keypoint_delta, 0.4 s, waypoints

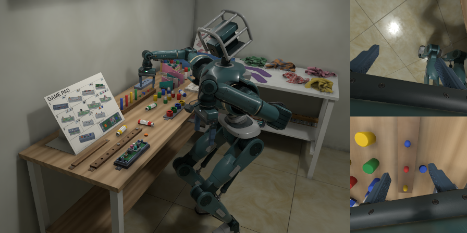R -156 764 2004, 0 100 -2, -99 1 14, 75. L 139 601 1067, 0 100 0, -37 0 93, 110. Base. Camera 838, 2 44 90, 100 -5 0

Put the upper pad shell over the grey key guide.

R472504644495501484502501516 L500500500 B500500500
